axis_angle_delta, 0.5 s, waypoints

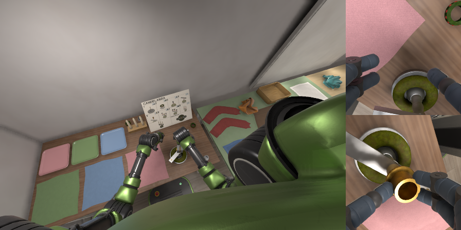R 340 -164 181, -29 11 -95, -89 33 31, 22, tips 0 -19 145, 12 19 146, -12 21 146. L 425 -33 167, 0 0 -100, 60 -80 0, 55, tips 0 37 145, 12 -36 146, -12 -35 146. Base. Head -20 58. Camera 98 -24 1073, 50 -18 -85, -34 -94 0

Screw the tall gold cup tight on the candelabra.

right position: -0.2 -0.2 0.0; rotation: 0.01 -0.01 -1.00 29.0; gripper: 0.7; thumb: 0.0 2.2 -0.9; index: 0.0 -1.7 -0.6; middle: 0.0 -1.7 -0.6
left gripper: 5.6; thumb: 0.0 0.0 0.0; index: 0.0 0.0 0.0; middle: 0.0 0.0 0.0
base: 0.0 0.0 0.0
head: -0.1 0.0
